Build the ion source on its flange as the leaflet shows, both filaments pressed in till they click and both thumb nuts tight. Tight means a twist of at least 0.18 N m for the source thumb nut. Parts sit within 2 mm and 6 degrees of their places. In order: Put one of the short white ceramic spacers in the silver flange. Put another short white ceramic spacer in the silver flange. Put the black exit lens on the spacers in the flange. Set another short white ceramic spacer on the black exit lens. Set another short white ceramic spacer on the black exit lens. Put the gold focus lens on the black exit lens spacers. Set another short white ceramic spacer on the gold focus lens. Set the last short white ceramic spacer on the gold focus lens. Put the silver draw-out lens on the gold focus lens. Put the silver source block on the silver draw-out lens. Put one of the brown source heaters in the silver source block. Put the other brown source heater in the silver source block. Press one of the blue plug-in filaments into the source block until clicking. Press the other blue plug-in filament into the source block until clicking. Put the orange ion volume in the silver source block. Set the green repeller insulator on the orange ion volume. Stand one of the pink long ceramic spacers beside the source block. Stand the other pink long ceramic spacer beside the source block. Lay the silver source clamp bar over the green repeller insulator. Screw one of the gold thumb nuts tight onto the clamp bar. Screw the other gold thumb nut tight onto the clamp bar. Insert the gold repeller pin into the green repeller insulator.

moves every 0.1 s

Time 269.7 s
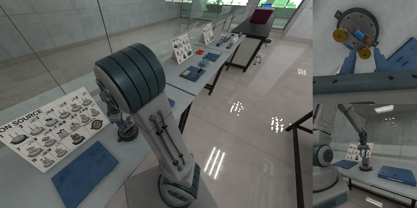C545 R449641347500600500519500402036e491527293

R500498500501448499500
R500499500500446500500
R500500500499446500500
R500500500500447499500
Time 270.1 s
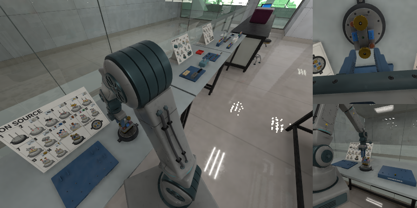C545 R449640347500600500577500436036e494526295

R500500500500446499500
R500500500500446500500
R500500501500446500500
R500500500500447499500
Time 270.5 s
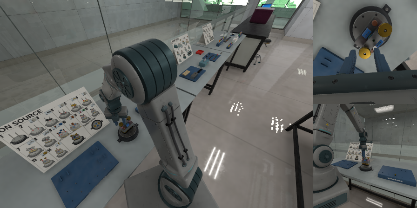C545 R449640347500600500598500519036e496526298

R500499500500447499500
R500500500500446500500
R500500500500446500500
R500500500500446500500
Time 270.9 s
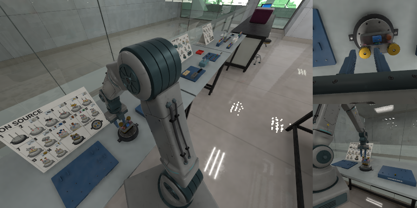C545 R449640347500600500557500582036e498526300

R500500500501447499500
R501500500501447499500
R500500500500446500500
R500500500500446500500
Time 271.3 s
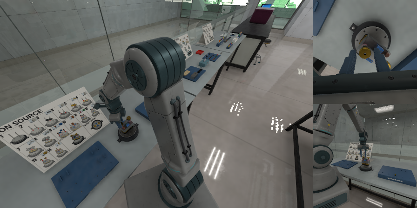C545 R449640347500600500482500598036e501526303

R500500500500446499500e503500503
R500499500500446499500
R500500500500447500500
R501500500500447500500
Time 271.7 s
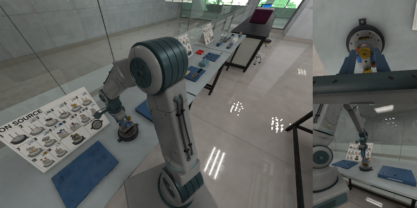C545 R449640347500600500418500557036e502526304

R501501500501446500500
R500501500501446499500
R500501500500447499500
R500501500500447500500
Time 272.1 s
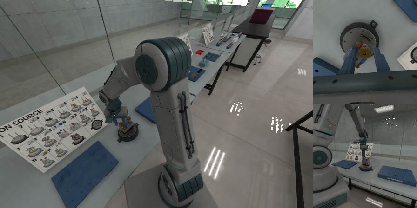C545 R449641347500600500402500482036e505527307

R500501500500446500500
R500501500500454500500
R500500500500475500500
R500500500500492500500
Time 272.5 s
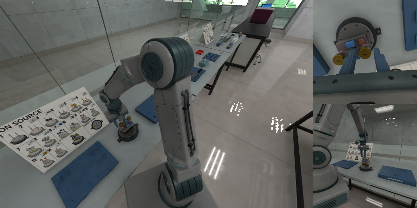C545 R449641347500600500424500435036e507527310

hold
R500500500500500500479
hold
hold
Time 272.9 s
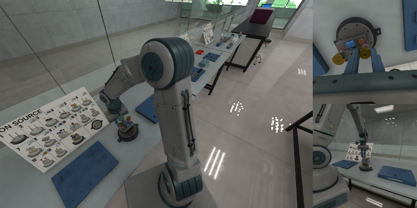C545 R449641347500600500424500435023e507527310

hold
R500500500500509500500
R500500500500531500500
R500500500500549500490
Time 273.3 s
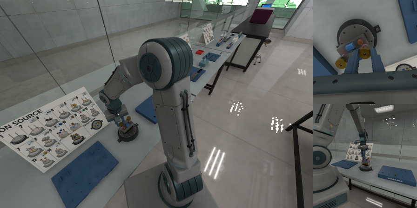C545 R449641347500600500413500451023e506527310

R500500500500556501500
R500500500500557501500
R500500500500557501500
R500500500499557501500
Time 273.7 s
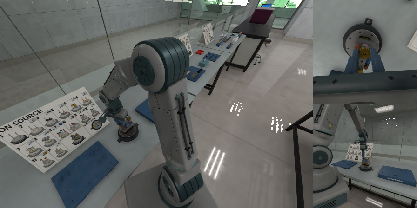C545 R449641347501600500408500540023e504526306

R500500500500557501500
R500500500500558501500
R500500500500558501500
R500500500500557501500
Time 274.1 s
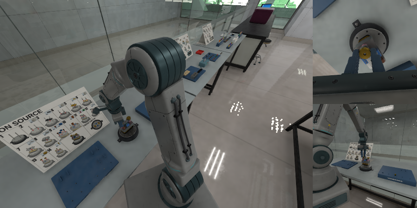C545 R449641347500600500469500595023e501526304

R500500500500557501500
R500500500500557501500
R500500500500557501500
R500500500500557501500e492500491
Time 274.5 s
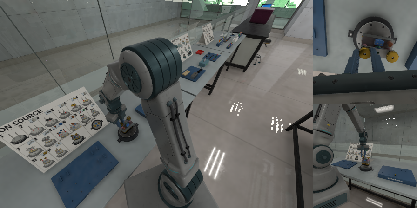C545 R449641347500600500549500587023e499526301

R500500500500558501500
R500500500500558501500
R500500500500557501500
R500500500500557501500
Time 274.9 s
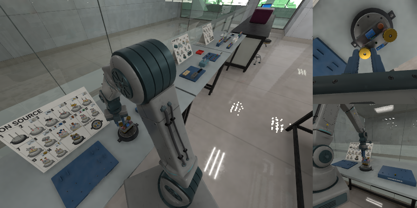C545 R449641347500600500598499522023e496526298

R500500500500557501500
R500500500500557501500
R500500500500557501500
R500500500500558501500
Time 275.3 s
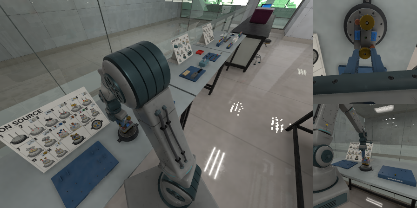C545 R449641347501600500582499442023e493526296

R500500500500558502500
R500500500501557502500
R501500500501557501500
R501500500500549500500
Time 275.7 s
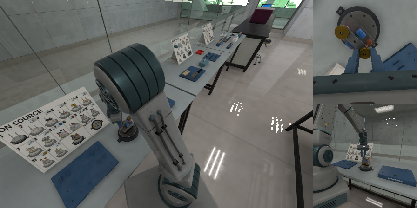C545 R449641347500600500522500402023e491527293

R501500500500527500500
R501500500500509500500
hold
hold
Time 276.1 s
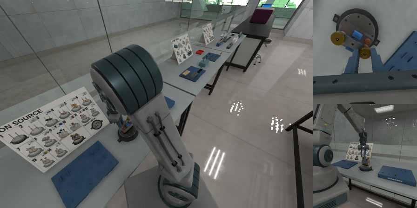C545 R449641347500600500497500400023e490527292

R501500500500499500514
R501500500500499500513
hold
hold
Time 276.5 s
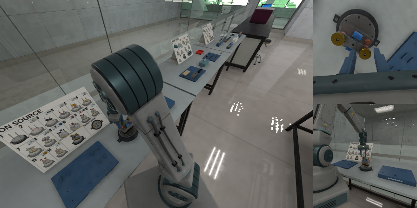C545 R449641347500600500497500400036e490527292

R499499500500492500500
R500498500500472500500
R500498500500454500500
R500498500500447500500
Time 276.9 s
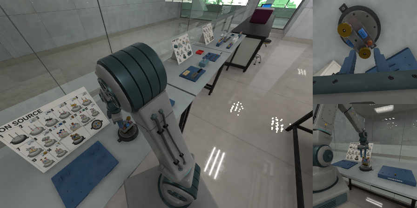C545 R449640347500600500542500409036e491526293

R500499500500446500500
R500499500500446500500
R500500500501447499500
R500500500501447499500
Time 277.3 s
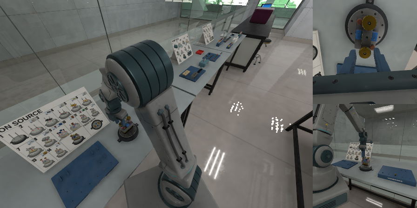C545 R449640347500600501594500466036e494526296

R500500500500446499500
R500500501500446500500
R500500500500446500500
R500500500500446499500
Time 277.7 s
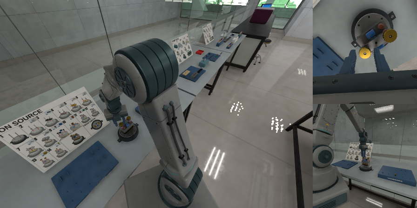C545 R449640347500600500590500543036e497526298

R500500500500447499500
R500500500500447499500
R501500500500446500500
R500499500500446500500
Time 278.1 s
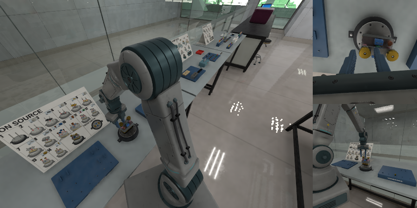C545 R449640347500600500534500594036e499526301

R500500500500446499500
R500500500500447499500e502500503
R500500500500447500500
R500500500500446500500
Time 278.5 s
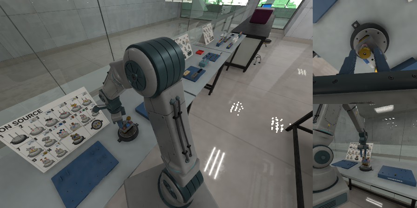C545 R449640347500600500458500591036e501526303

R501501500501446500500
R500501500501446500500
R500501500500447499500
R500501500500447499500
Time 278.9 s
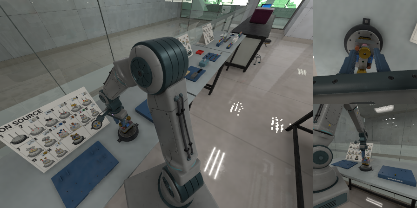C545 R449641347500600500406500534036e503526305

R500502500500454500500
R500501500500474500500
hold
hold
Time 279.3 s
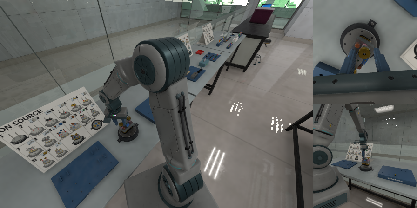C545 R449641347500600500400500502036e504527307

R501499500500500500479
hold
R500500500
hold
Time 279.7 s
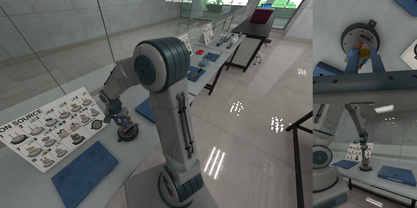C545 R449641347500600500400500502023e504527307

R500500500500509500500
R500500500500530500500
R500500500500549501500
R500500500500557501500
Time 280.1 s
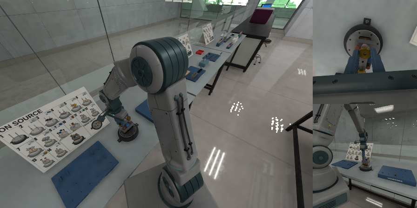C545 R449641347500600500413500549023e503526306

R500500500500557501500
R500500500500557501500
R500500500500557501500
R500500500500558501500
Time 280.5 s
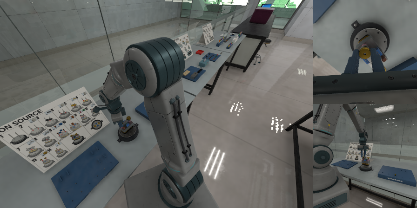C545 R449641347500600500478500598023e501526303

R500500500500558501500
R500500500500557501500
R500500500500557501500
R500500500500557501500
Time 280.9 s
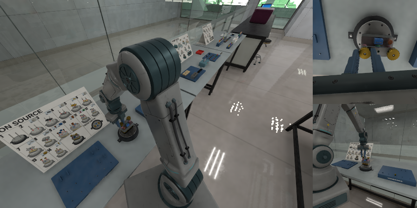C545 R449641347500600500558500581023e498526301

R500500500500557501500
R500500500500558501500
R500500500500558501500
R500500500499557501500e492501492
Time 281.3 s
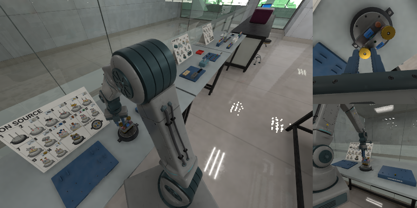C545 R449641347500600501598499522023e496526298

R500500500499557501500
R500500500500557501500
R500500500500557501500
R500500500500557501500
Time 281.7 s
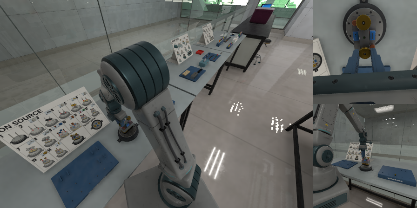C545 R449641347500600500582500442023e493526295

R500500500500555501500
R500500500500547501500
R501500500500539501500
R501500500501533500500
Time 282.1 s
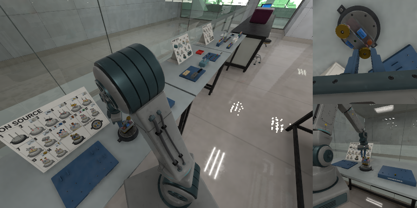C545 R449641347500600500520500402023e491527293

R501500500500528500500
R501500500500524500500
R500500500500520500500
R500500500500518500500
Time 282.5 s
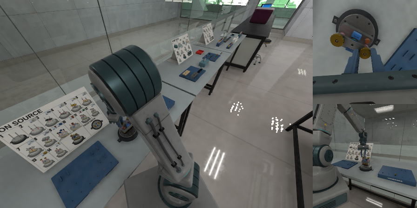C545 R449641347500600500488500401023e489527292

R500500500500514500500
R500500500500508500500
hold
hold
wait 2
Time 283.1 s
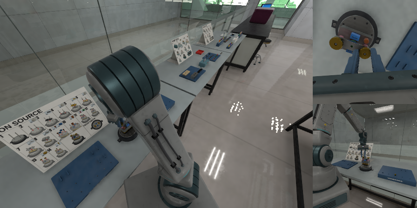C545 R449641347500600500479500402023e489527291

hold
R501501500
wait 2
R500501500500511500500
R500501500500522500500
R500501500500528500500
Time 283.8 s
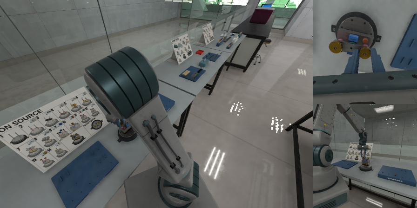C545 R449641347500600500461500408023e488527291

R500501500500527500500
R500501500500517500500
hold
R501501500500503500500
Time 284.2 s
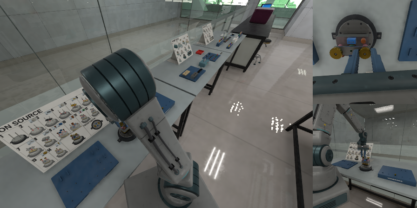C545 R449641347500600500445500417024e487528290

hold
hold
R500501500500501500514
R500501500500501500511
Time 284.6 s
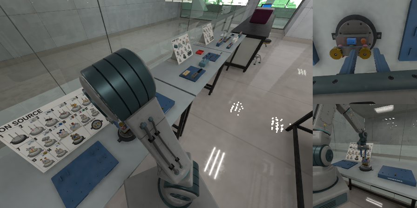C545 R449641347500600500444500417038e487528290

hold
hold
R501499500500497500500
R500499500500477500500
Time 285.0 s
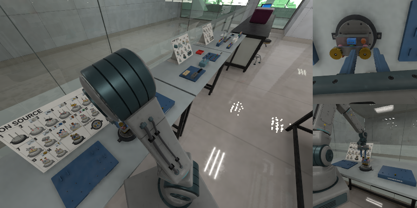C545 R449641347500600500448500415035e487528290

R500497500500460500500
R501492501500468500500
R503486502500487500500
R512482510500495500500
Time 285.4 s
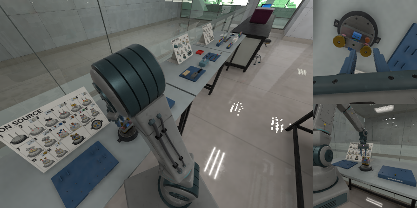C545 R450637348500600500482500402035e491526291

R522481520500494500500
R531487528500489500500
R534495530500485500493
R535501531500482499500
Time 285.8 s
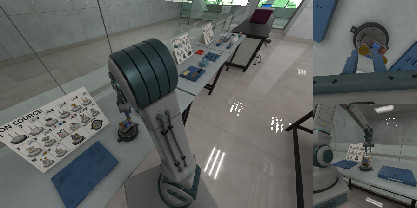C545 R462633359500600500500500400028e496525294

R536503531500481499500
R536505531500481500500
R536506530500481500500
R536508529500481499500
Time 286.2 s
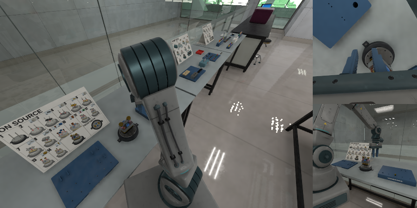C545 R477635372500600500528500404028e498526301

R536510529501481499500
R537510529501481500500
R537510528500481500500
R537510528500482499500
